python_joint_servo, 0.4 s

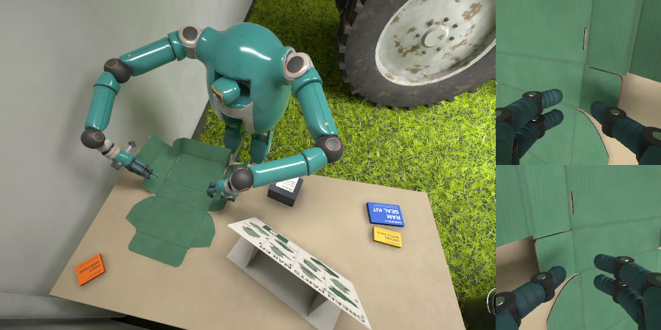R joints 78 56 -79 66 122 -71 -81, 534 -214 93, -13 46 -88, -10 87 48, 27, tips 0 -21 145, 12 23 146, -12 23 147. L joints 64 55 -59 94 95 -65 -35, 484 118 93, 1 -48 -88, -17 87 -47, 26, tips 0 20 145, 12 -24 147, -12 -22 147. Torso joints 482. Base. Camera 787 402 898, -50 -25 -83, -44 90 0
right.servo_j([1.364, 0.969, -1.377, 1.145, 2.128, -1.245, -1.409])
right.gripper.move(0.027)
right.move_thumb(0.000, -0.021, 0.145)
right.move_index(0.012, 0.023, 0.146)
right.move_middle(-0.012, 0.023, 0.147)
left.servo_j([1.123, 0.953, -1.030, 1.635, 1.650, -1.137, -0.614])
left.gripper.move(0.026)
left.move_thumb(0.000, 0.020, 0.145)
left.move_index(0.012, -0.024, 0.147)
left.move_middle(-0.012, -0.022, 0.147)
torso.move(0.482)
base.move(0.000, 0.000, 0.000)

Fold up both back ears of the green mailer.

right.servo_j([1.223, 0.862, -1.251, 0.718, 2.292, -1.430, -1.781])
right.gripper.move(0.024)
right.move_index(0.012, 0.020, 0.146)
right.move_middle(-0.012, 0.019, 0.147)
left.servo_j([0.864, 1.039, -0.891, 1.594, 1.842, -0.991, -0.962])
left.gripper.move(0.022)
left.move_thumb(0.000, 0.018, 0.145)
left.move_index(0.012, -0.020, 0.146)
left.move_middle(-0.012, -0.019, 0.146)
